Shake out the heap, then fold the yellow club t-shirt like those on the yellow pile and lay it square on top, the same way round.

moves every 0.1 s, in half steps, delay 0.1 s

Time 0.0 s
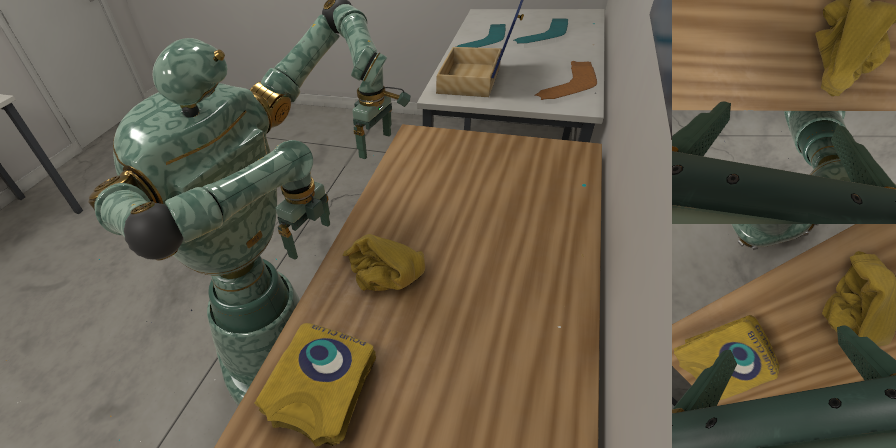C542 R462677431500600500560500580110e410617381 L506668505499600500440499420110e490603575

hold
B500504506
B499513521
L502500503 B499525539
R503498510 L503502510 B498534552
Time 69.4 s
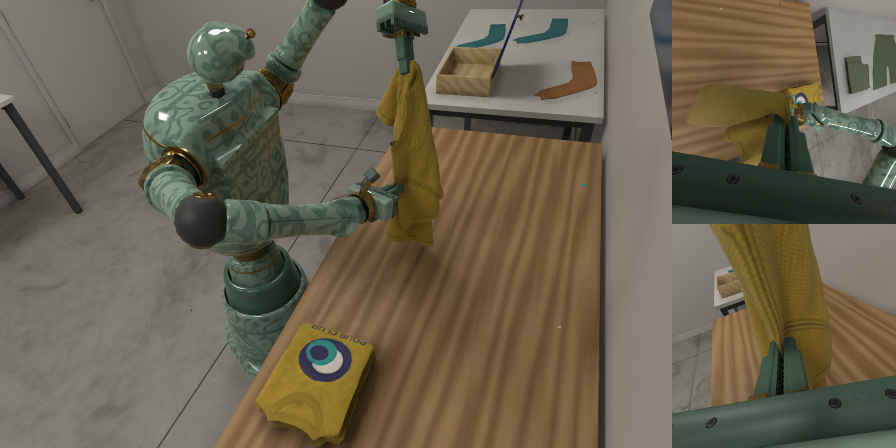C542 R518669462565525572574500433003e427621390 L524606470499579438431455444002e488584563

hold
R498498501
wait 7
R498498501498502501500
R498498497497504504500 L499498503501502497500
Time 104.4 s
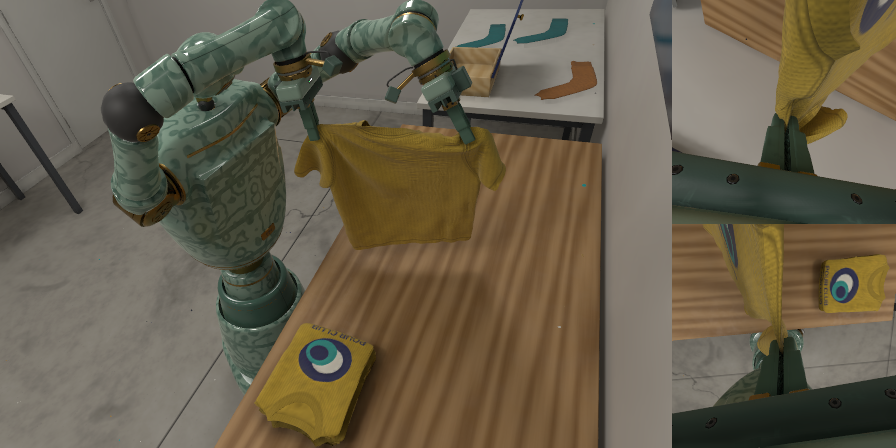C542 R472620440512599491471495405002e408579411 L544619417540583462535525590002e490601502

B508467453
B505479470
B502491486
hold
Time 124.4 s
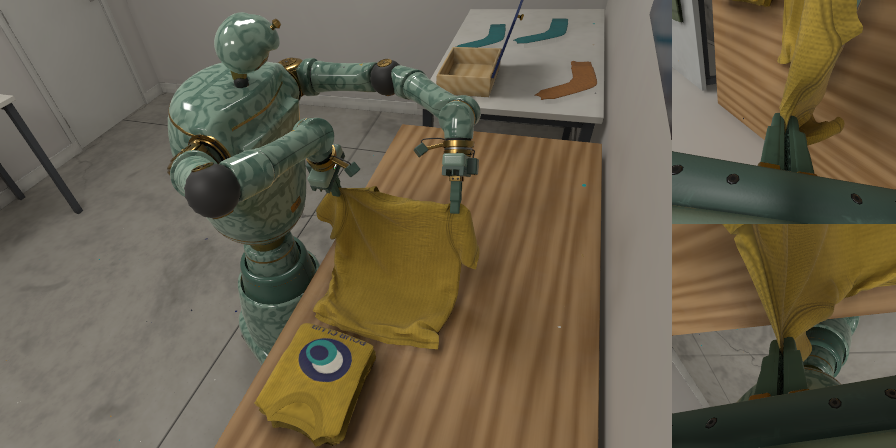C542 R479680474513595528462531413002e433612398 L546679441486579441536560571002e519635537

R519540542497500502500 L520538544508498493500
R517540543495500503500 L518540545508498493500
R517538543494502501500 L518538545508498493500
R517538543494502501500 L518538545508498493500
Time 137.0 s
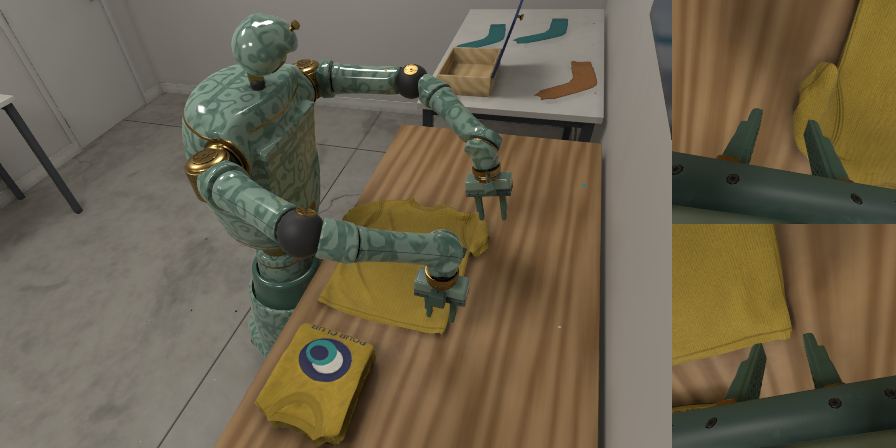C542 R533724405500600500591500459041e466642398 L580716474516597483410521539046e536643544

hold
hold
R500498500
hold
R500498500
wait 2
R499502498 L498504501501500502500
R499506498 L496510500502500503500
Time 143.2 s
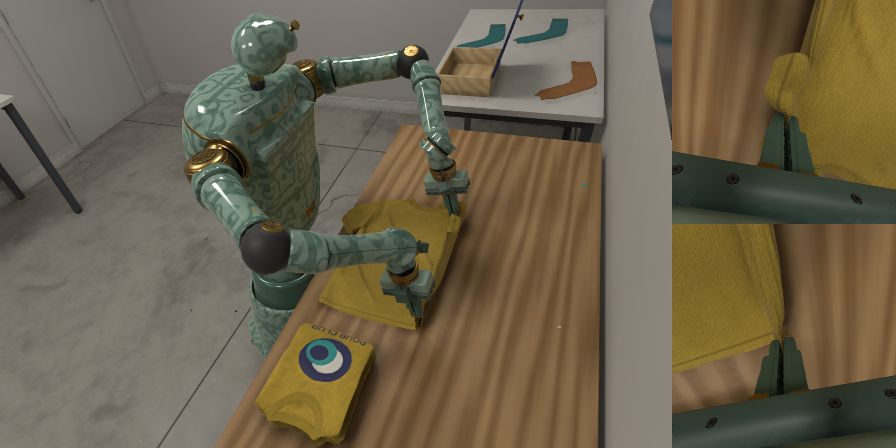C542 R519726410519598492589480460003e451638387 L555719486521597487412525539003e539636559

R479500507498500492500 L463500516499500494500
R480502509496500493500 L462502514499498494500
R482504508496500493500e490496494 L467506514499498494500e500510509
R482506508496500493500 L469510515499500494500e501518511
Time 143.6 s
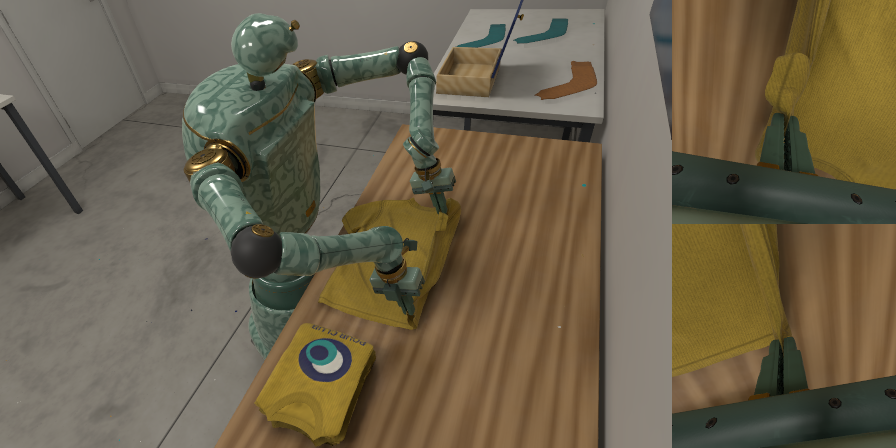C542 R515726412524596489588473461003e447638385 L548719489526596486413529539003e539635562

R482510508496500493500 L468516513499500494500e502522512
R484512509498500492500 L470520512498500492500e501528506
R486516508498500492500 L472524511498500492500e501532506
R486518508495500491500 L475528509498500492500e501532502
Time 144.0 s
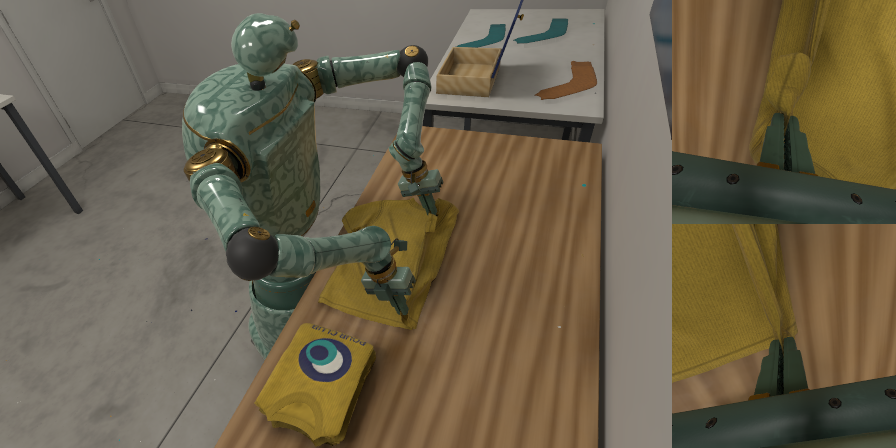C542 R512728413530594487586467461003e445640384 L541723492531594484414535538003e539641565

R488520507495500491500 L482532508498500492500e500538500
R491520505497500490500 L485532506499500494500e498540501
R496520505498500492500 L490528503499500494500
R497516504497500495500 L492524502499500494500
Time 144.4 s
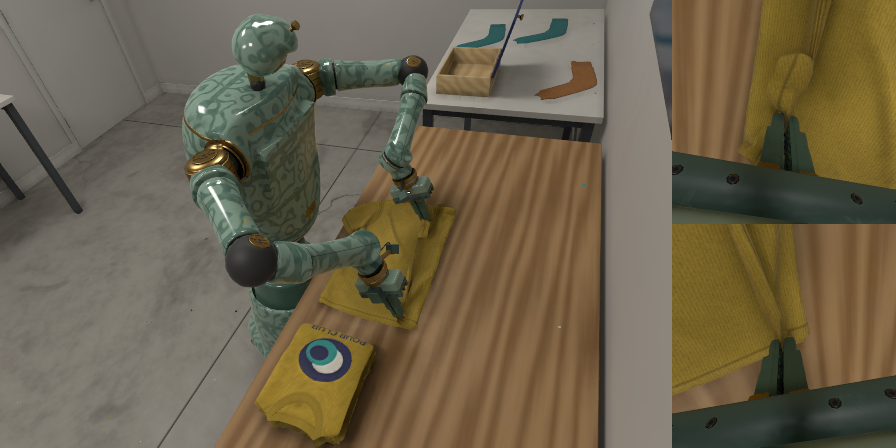C542 R510732415536592484584461462003e444642383 L537729494535592483416539537003e539647565

R498512501498498497500 L497518502500500496500
R498508501498500497500 L498512501500500496500e498520501
hold
hold
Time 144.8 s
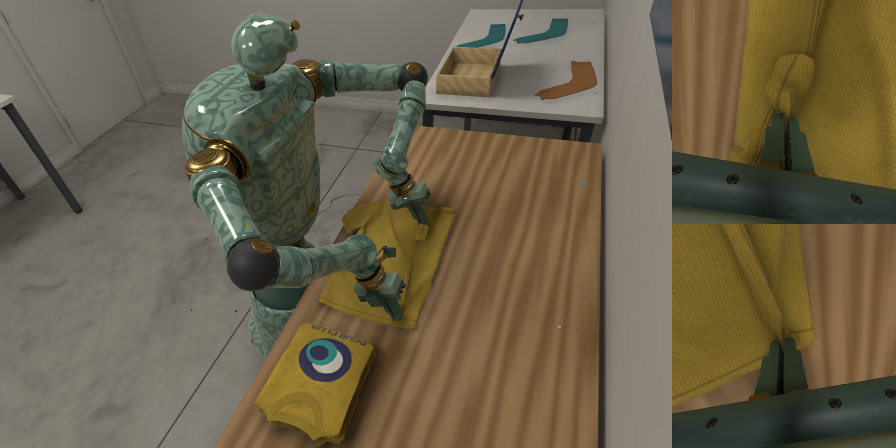C542 R509735415538591483583458463003e444645384 L536733494539591483417542537003e539651564

hold
hold
R498496501500500500528 L497498502500500500527
R495494503 L495496503
R490496503 L493496504
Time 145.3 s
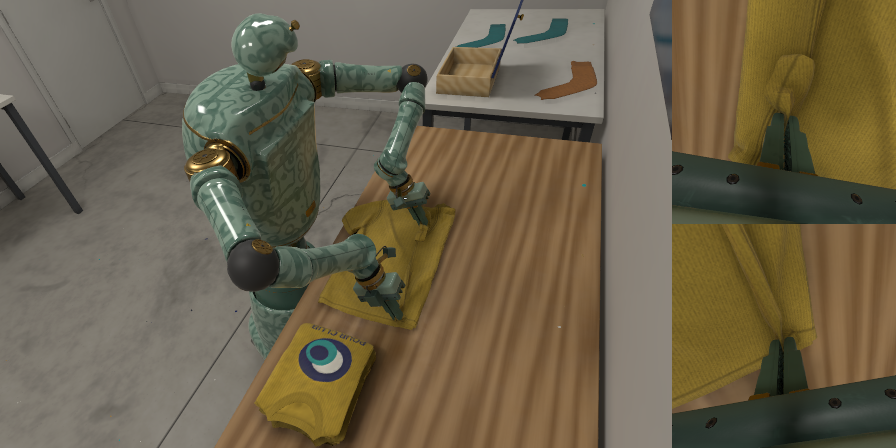C542 R509735415538591482583458463017e444645384 L536733494539591483417542537021e539652565

R489498504 L489496504
R483496507 L482496508
R476494511 L475494512e499508507
R469490515 L471490514e498514513
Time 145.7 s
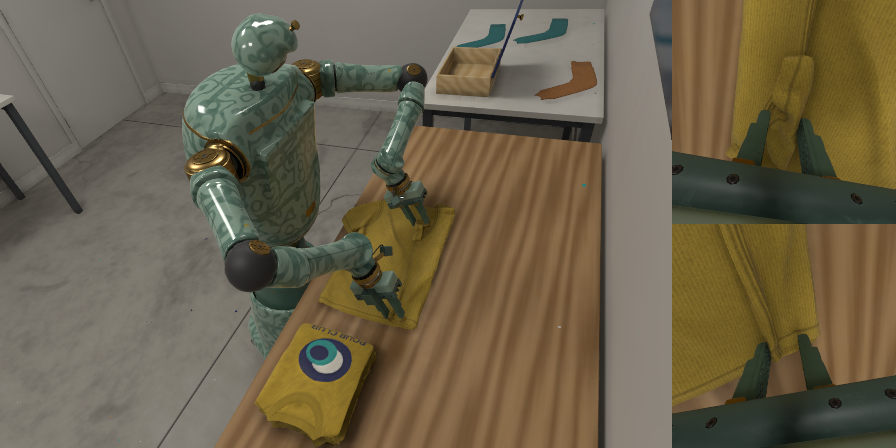C542 R507734416539591482582458463031e443645383 L534732495539590483418543537030e539652565

R467486514 L468486513501500502500
R475482512502500503500 L475482509502500503500
R482480508505500509500 L483480507503498510505
R482472508506500515500 L487472505506498515500
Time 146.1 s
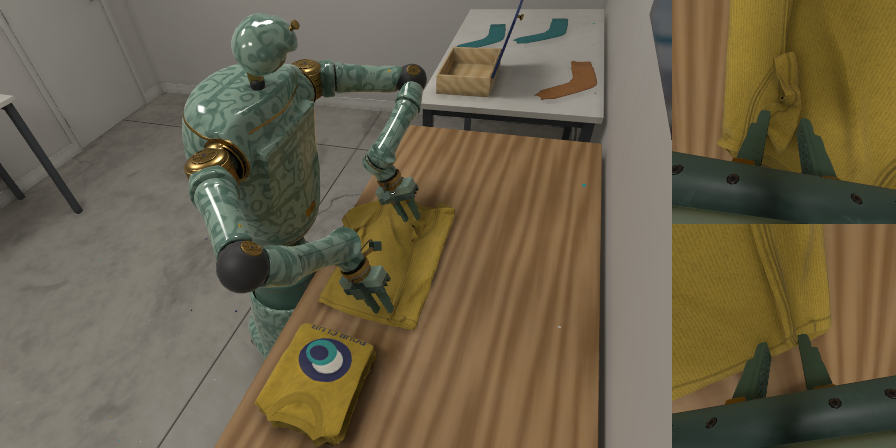C542 R501731419537591483583459462031e439642382 L528729498537591484417541538031e539652567

R476464511509500520506 L483462507508498518504
R473456513510500522500 L480454509508498523500
R470454512511500524500 L478452510509498525500
R471454514511500524500e495464503 L478454510509498525500
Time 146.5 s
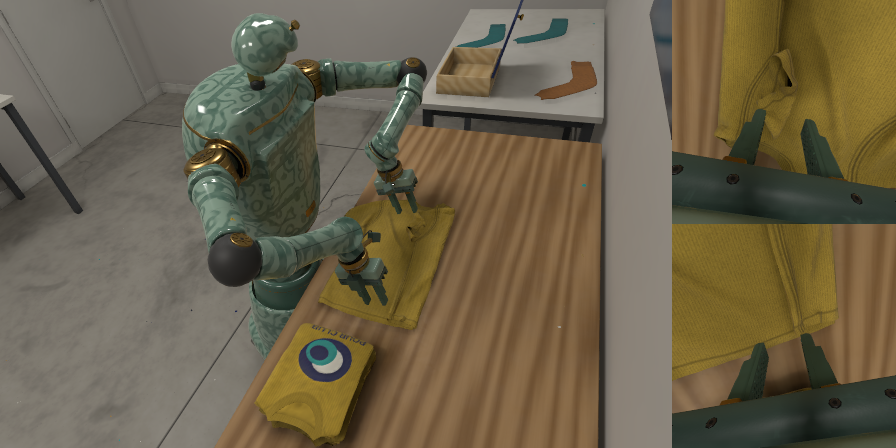C542 R496724421526596488588472461037e438637381 L525722499526596489412528538039e539648569

R473458513510502522500e497462504 L480456509508498523505
R479466512507500517500e500474504 L483464507507498517500
R484476509505500513500 L490476506506498510500
hold
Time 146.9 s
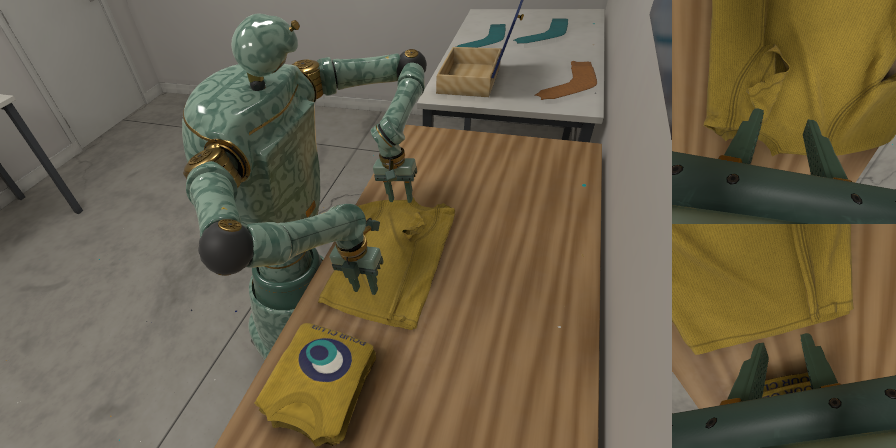C542 R490716424511599495591488459037e437630382 L521713501511599495408512538044e539644571

R497496502 L498496501
hold
hold
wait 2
L500502500
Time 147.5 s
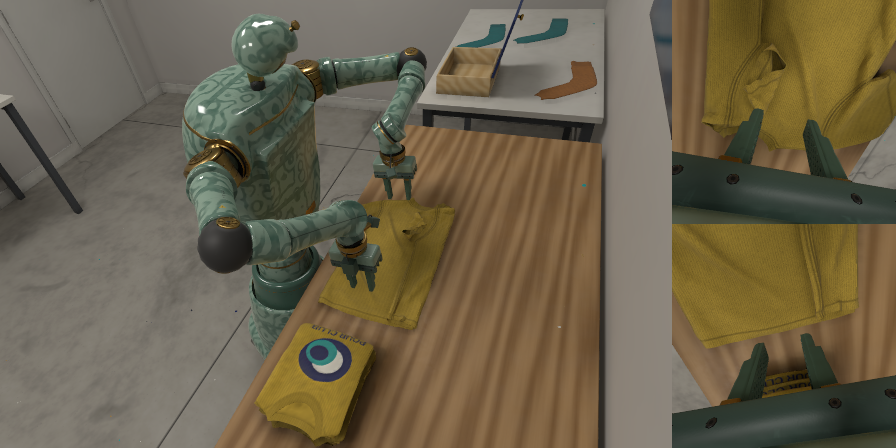C542 R489714424508600496591491459037e436629382 L520711501509600496408509538044e539643571

hold
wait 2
R500500500 L501500502
R503500501 L502500503 B500499500
R505500504 L503498505 B499498499
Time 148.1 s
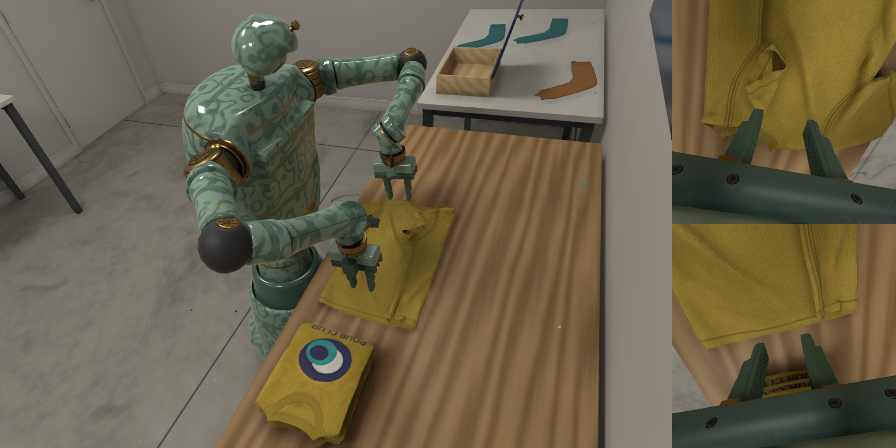C542 R490714424508600496591491459037e437629382 L520712501509600496408509538044e539643571

R506498506 L504498507 B498497499
R507498508 L506498510 B498495498
R510498510 L509500511500498500500 B498494498
R513500511500498500500 L511500512 B497494498
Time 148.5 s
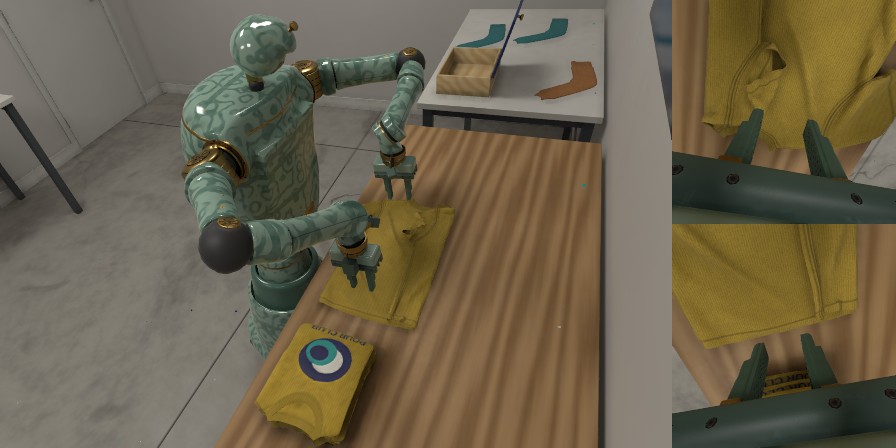C542 R489714424508600496591491459037e437629381 L520712502509600496408509538044e538643571

R515500515 L513500516 B497493498
R515498519 L512498518 B497491497
R517498518 L512498518500498500500e497494523 B496490497
R520500516500498500500 L515500519e496490521 B495490497
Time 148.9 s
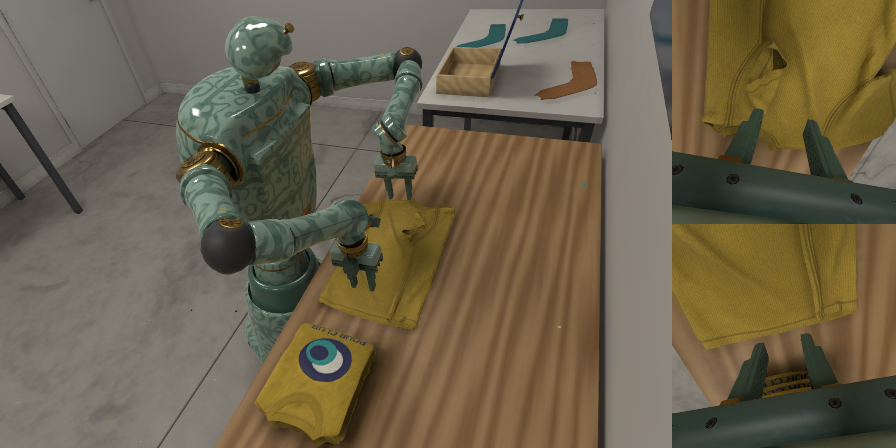C542 R490714424508600496591491459037e438629381 L521712502508600496408509538044e536643572

R521500521 L517498523 B495489496
R522498522 L519498526500498500500 B495488496
R526498522500498500500 L521500525 B495487496
R527500524 L521500525 B495487496
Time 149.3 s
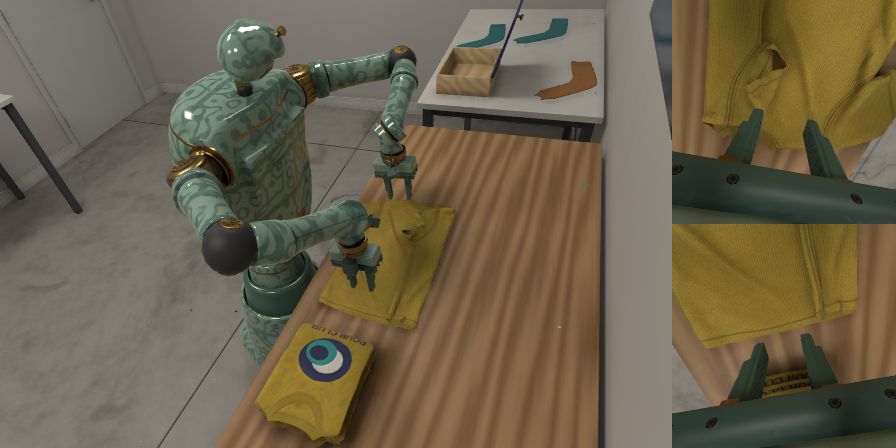C542 R490714424508600496591491459037e439629380 L520712502508600496408509537044e532641573

R526500527501498497500 L523498529500498500500 B494486495
R527498528501498497500 L522498531 B494486495
R528498526 L521498530500498500500 B494485495
R531498526500498500500 L524500530 B494485495
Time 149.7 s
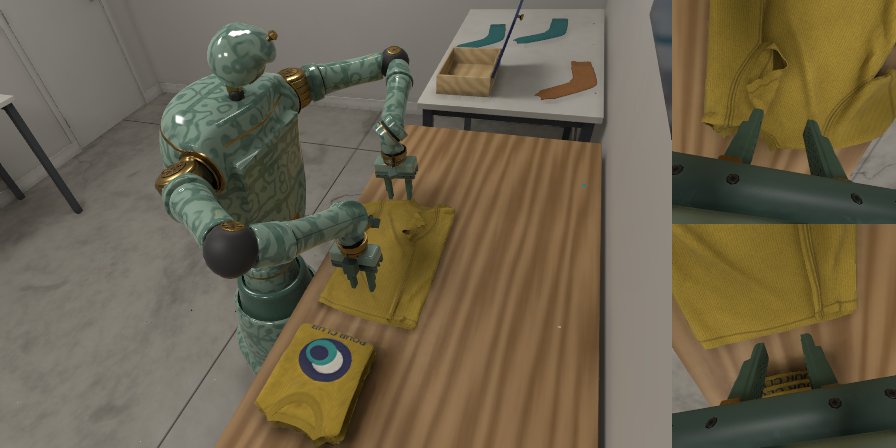C542 R490714424508600496591491459037e439630379 L520712502508600496408509538044e525641574

R532500528 L526500531502498499500 B493484495
R530500529500498500500 L525498532502496499500 B493484495
R530498529 L525498532 B493484494
R530498529499496498500 L525498532500498500500 B493484494
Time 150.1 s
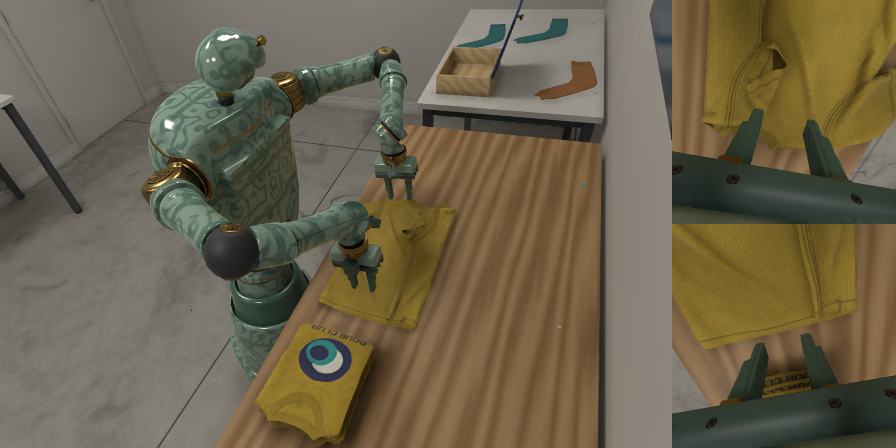C542 R490714424508600496591492459037e439631379 L520712502508600497408508537044e518641574

R530500529 L525500532 B493484495
R530500529 L525500532499498498500 B494484495
R530498529500498500500 L525498532 B494485495
R532498528 L526500531500498500500 B493485495
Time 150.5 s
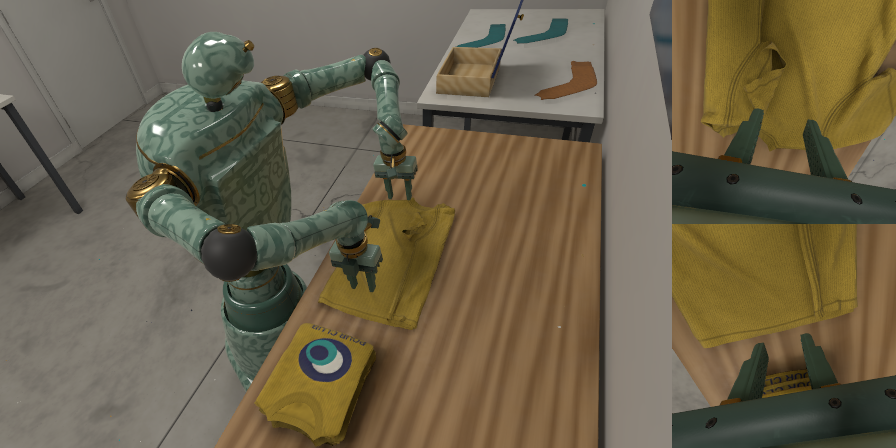C542 R490714424508600496591491459037e438632379 L520712501508600496408509538044e510641574

R530498529 L524500530 B493485495
R527498528501498497500 L521498530500498500500 B494485495
R527498524 L520498528502496499500 B494486495
R527500524500498500500 L522500527 B494486495
